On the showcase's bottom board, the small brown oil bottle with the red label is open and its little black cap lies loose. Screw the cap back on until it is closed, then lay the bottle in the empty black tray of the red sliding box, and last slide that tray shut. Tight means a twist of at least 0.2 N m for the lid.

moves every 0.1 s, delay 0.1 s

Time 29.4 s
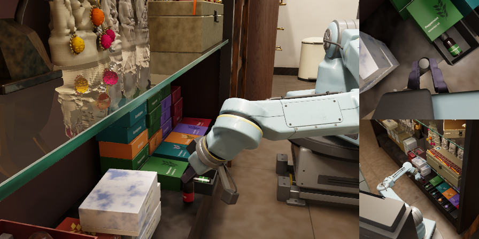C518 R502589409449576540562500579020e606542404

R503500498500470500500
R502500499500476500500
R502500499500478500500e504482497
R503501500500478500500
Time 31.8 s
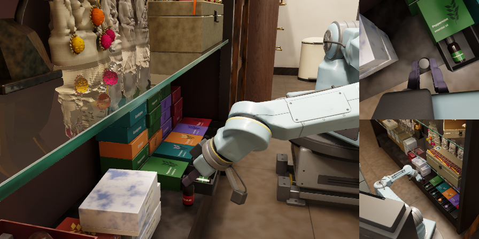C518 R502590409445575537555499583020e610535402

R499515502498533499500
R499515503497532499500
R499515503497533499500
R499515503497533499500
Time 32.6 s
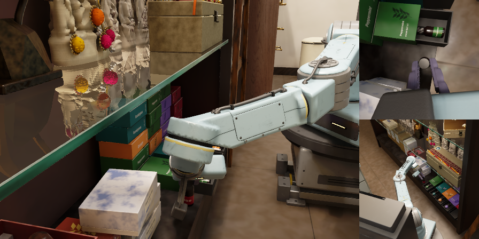C518 R501591411498575566600500502020e574539416

R500513503498512500500
hold
hold
R500505501
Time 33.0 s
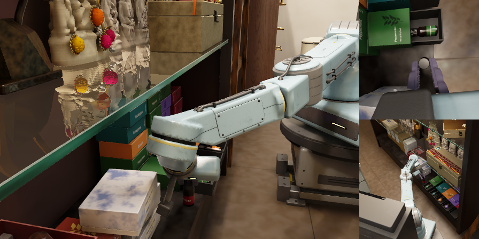C518 R501591411509576564599499487020e563538424

R500499501499499501500
R500497500500489501500
R500496499501478501500e540502473
R500496497500473501500
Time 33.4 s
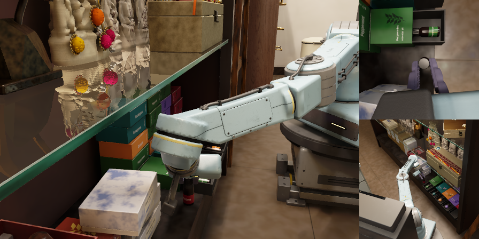C518 R502590411502577564600499498020e568537420

R500497498500470501500e549507475
R500498497501465500500
R501499497501462501500
R501500497500461501500
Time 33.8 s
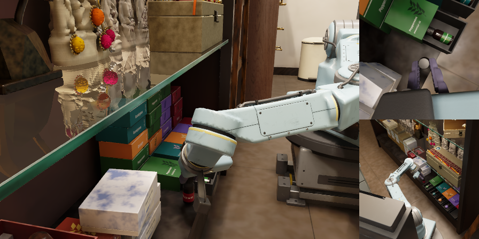C518 R501590410472577558590499545020e589540409

R502500497500462501500e545496487
R502501497500463500500
R503502497501465500500
R502504499501477501500
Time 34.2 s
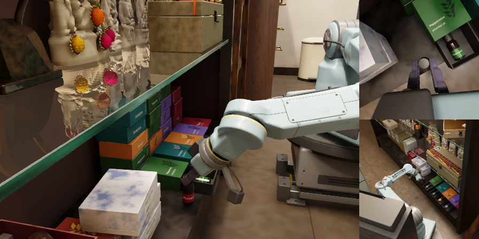C518 R502590409445577533552500586020e608537403

R501507500500491501500
R500509500e502509501
R501512500500501499500e500513502
R500514500500511499500
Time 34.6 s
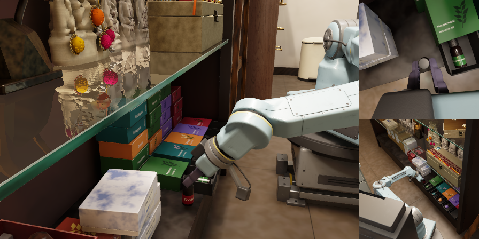C518 R503591409440576525539500592020e612534402

R498515501499525499500
R498515502498533499500
R498515503498535499500
R499515503498536499500
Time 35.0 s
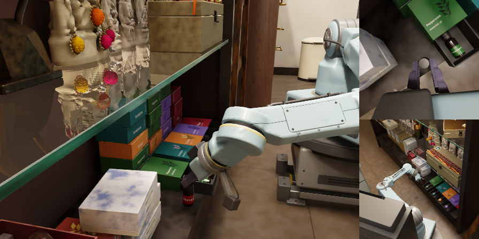C518 R502591409452575546569499572020e606540404

R499515503497536499500e452507516
R499516504497536500500e450506520
R499515504497536500500e446502525
R500515504497533500500e450503528
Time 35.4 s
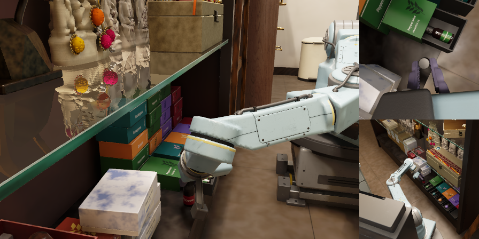C518 R501591410481575564596499529020e587541410

R500513504498528501500e455502527
R500513503498525501500e458502530
R500513503498518501500
hold
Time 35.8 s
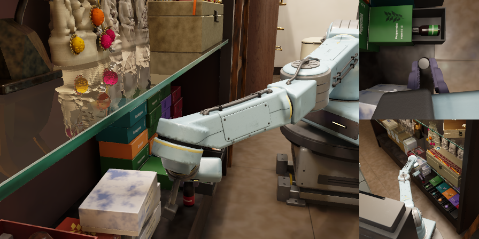C518 R501592411507576565600499490020e566540422

hold
R500506501
R500501500500500501515
R500500500
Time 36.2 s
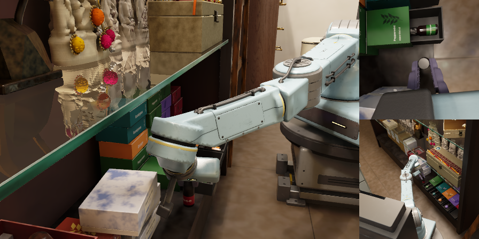C518 R501592411509576564599499487020e563539424

hold
hold
R499501500500499500500
R496506500502493500500
